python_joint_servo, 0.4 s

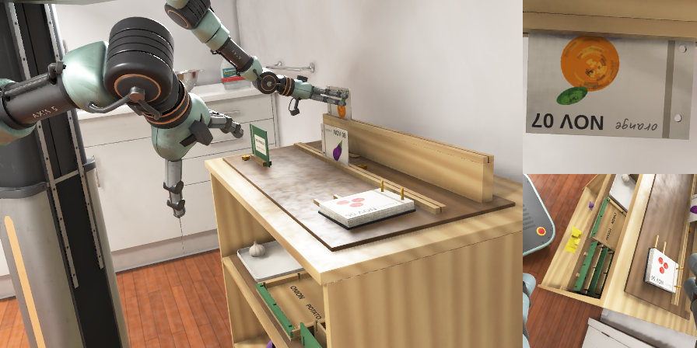R joints -16 9 119 55 -102 -57, 298 -101 210, -11 71 -70, 35 69 64, 126, tips 0 -75 146, 12 74 147, -12 74 147. L joints -33 56 55 -106 -26 98, 311 809 173, 74 57 -34, -61 79 0, 126, tips 0 93 134, 12 -91 135, -12 -93 135. Torso joints 899. Base. Camera 616 -714 390, -34 90 -28, 94 32 -10
right.servo_j([-0.285, 0.153, 2.075, 0.966, -1.776, -1.001])
right.gripper.move(0.126)
right.move_thumb(0.000, -0.075, 0.146)
right.move_index(0.012, 0.074, 0.147)
right.move_middle(-0.012, 0.074, 0.147)
left.servo_j([-0.584, 0.981, 0.966, -1.857, -0.456, 1.710])
left.gripper.move(0.126)
left.move_thumb(0.000, 0.093, 0.134)
left.move_index(0.012, -0.091, 0.135)
left.move_middle(-0.012, -0.093, 0.135)
torso.move(0.899)
base.move(0.000, 0.000, 0.000)

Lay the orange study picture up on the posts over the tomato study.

left.servo_j([-0.587, 0.985, 0.975, -1.835, -0.455, 1.691])
left.move_index(0.012, -0.092, 0.134)
